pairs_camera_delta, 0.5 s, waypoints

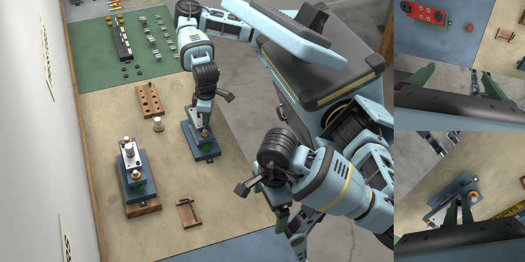R 33 -36 1483, 3 70 72, -15 71 -69, 11. L 171 183 1005, 4 69 72, -30 -68 67, 110. Base. Camera 2060, -4 -69 -72

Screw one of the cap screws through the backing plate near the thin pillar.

R: position x=+0 y=+0 z=+0 rotation rx=+1.6 ry=+36.4 rz=+37.3 grip=-11 | L: position x=+0 y=+0 z=+0 | base forward=+0 left=+0 turn_left=+0.0
